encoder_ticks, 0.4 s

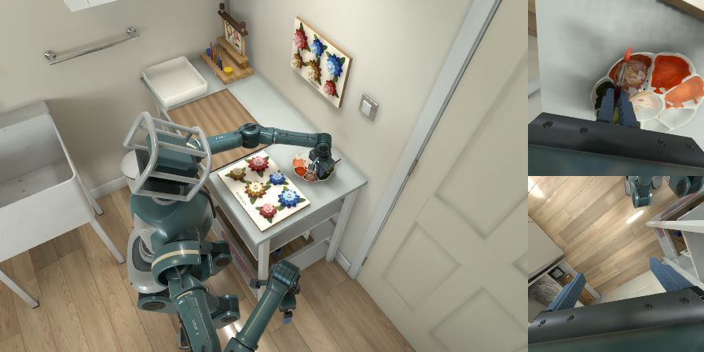R joints 107 81 -85 124 -75 105 -135, 330 -338 182, 0 1 -100, -1 100 1, 110. L joints 82 21 -80 41 77 -86 48, 649 250 32, 8 4 -100, -48 88 0, 9. Torso joints 309. Base. Camera 173 -734 1335, 14 61 -78, 98 -19 2
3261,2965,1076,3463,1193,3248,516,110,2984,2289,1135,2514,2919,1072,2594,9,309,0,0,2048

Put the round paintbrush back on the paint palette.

3261,2965,1076,3463,1193,3248,517,110,2985,2290,1135,2515,2919,1072,2594,21,309,0,0,2048
